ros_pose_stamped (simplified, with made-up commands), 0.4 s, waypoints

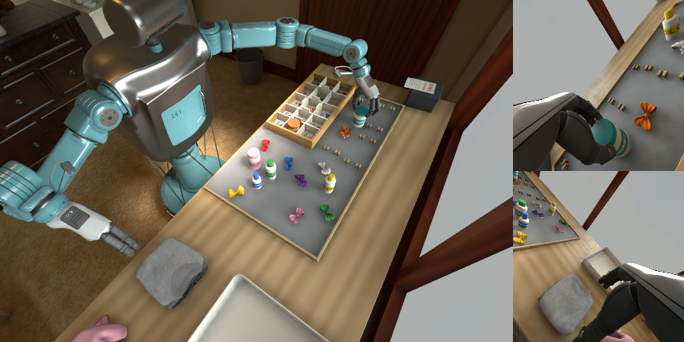R 417 -458 212, 0 0 -100, 99 17 0, 96, tips 15 -12 123, 21 106 124, 4 106 125. L 703 432 81, 0 0 -100, -97 26 0, 45, tips 15 -17 124, 21 -77 125, 4 -77 125. Base. Camera 850 -415 763, -39 45 -81, 81 58 -7
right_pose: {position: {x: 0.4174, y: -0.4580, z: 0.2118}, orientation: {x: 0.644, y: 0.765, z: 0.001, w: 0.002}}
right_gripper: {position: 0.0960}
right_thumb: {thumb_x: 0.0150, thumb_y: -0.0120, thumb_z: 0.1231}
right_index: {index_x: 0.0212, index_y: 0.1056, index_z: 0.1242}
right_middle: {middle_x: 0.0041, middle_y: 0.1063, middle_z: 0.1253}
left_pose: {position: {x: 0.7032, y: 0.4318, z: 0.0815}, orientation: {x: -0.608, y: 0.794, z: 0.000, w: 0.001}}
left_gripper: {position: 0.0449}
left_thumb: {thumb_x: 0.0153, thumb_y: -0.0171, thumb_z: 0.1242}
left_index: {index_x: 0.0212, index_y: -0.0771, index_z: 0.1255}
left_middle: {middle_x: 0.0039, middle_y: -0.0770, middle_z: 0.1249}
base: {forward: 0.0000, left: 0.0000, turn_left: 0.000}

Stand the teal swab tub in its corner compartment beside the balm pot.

left_pose: {position: {x: 0.6917, y: 0.4231, z: 0.1143}, orientation: {x: -0.589, y: 0.808, z: 0.000, w: 0.000}}
left_gripper: {position: 0.0293}
left_thumb: {thumb_x: 0.0161, thumb_y: -0.0302, thumb_z: 0.1224}
left_index: {index_x: 0.0207, index_y: -0.0676, index_z: 0.1240}
left_middle: {middle_x: 0.0043, middle_y: -0.0725, middle_z: 0.1240}
base: {forward: 0.0001, left: 0.0003, turn_left: 0.000}
